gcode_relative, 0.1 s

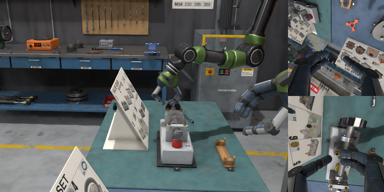R 550 -17 170, 0 0 -100, -97 -25 0, 17, tips 0 -18 129, 12 16 130, -12 17 131. L 409 574 357, 62 -33 -72, -1 91 -42, 36, tips 0 27 145, 12 -26 146, -12 -26 146. Base. Camera 602 1116 585, 4 -95 -32, -100 -5 1

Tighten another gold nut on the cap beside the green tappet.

T1 G91 G1 X0.0 Y0.0 Z-5.6
T2 G91 G1 X0.0 Y0.0 Z0.0 A0.0 B0.0 C0.0 S35.9
